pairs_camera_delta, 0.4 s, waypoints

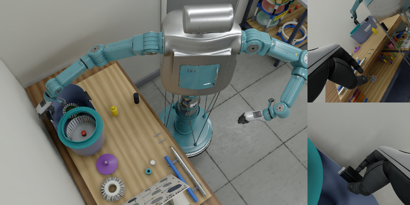R -586 71 1735, 1 47 88, -86 46 -24, 19, tips 16 23 124, 15 70 125, 7 45 69. L 479 107 1701, -32 45 83, 94 7 32, 2, tips 15 -34 124, 16 -59 125, 6 -44 74. Base. Camera 1775, -2 -46 -89

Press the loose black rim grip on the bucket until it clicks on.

R: position x=+0 y=-3 z=-5 grip=-1 thumb thumb_x=+0 thumb_y=+0 thumb_z=+0 index index_x=+0 index_y=+0 index_z=+0 middle middle_x=+0 middle_y=+0 middle_z=+3 | L: grip=+1 thumb thumb_x=+0 thumb_y=+0 thumb_z=+0 index index_x=+0 index_y=+0 index_z=+0 middle middle_x=+0 middle_y=+0 middle_z=+0 | base forward=+0 left=+0 turn_left=+0.0
